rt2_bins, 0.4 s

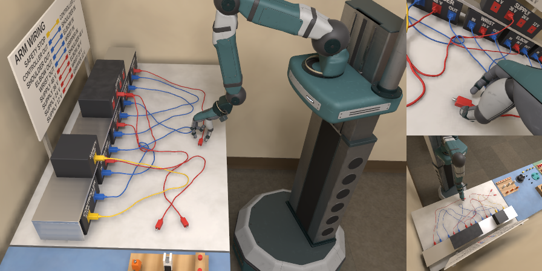R 441 -143 829, 15 17 -97, 75 -66 0, 17, tips 15 25 124, 15 70 126, 7 43 74. Base. Camera 757 918 1814, -22 -72 -66, -96 28 1

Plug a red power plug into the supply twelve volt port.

0 128 129 119 128 129 130 211 128 128 128 128 128 128 128 128 128 128 128 128
